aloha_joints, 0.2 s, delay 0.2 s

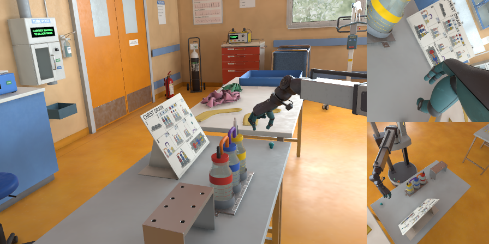R joints 34 87 232 31 -58 -78, 760 -382 900, 15 -25 -95, 87 49 1, 44, tips 15 18 122, 24 77 123, 6 78 123, -8 32 79, -18 32 70. Torso joints 627. Base. Camera 228 927 1374, 57 -77 -30, -82 -58 -6
[0.593, 1.524, 0.232, 0.539, -1.021, -1.368, 0.48, 0.015, 0.018, 0.122, 0.024, 0.077, 0.123, 0.006, 0.078, 0.123, -0.008, 0.032, 0.079, -0.018, 0.032, 0.070, 0.627, 0.000, 0.000, 0.000]

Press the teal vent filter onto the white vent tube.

[0.679, 1.447, 0.272, 0.581, -0.974, -1.479, 0.48, 0.015, 0.018, 0.122, 0.024, 0.077, 0.123, 0.006, 0.077, 0.123, -0.008, 0.032, 0.078, -0.018, 0.032, 0.070, 0.627, 0.000, 0.000, 0.000]
